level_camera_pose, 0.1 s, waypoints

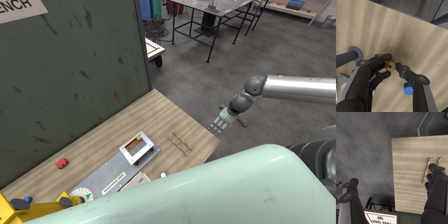R 314 621 356, 4 99 17, -70 14 -70, 126, tips 0 -86 138, 23 85 140, 0 85 140, -23 84 140. L -783 774 -163, 14 98 -14, -85 20 49, 19, tips 0 16 145, 23 -9 145, 0 -21 148, -23 -9 144. Base. Camera 836, 0 83 56, 100 0 0
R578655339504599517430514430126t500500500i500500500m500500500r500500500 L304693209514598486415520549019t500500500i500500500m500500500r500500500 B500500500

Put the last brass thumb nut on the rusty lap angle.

R579655339503599516430513430126m500501500r500501500 L308691217516598485411521541004t500494498m500513496r500498501
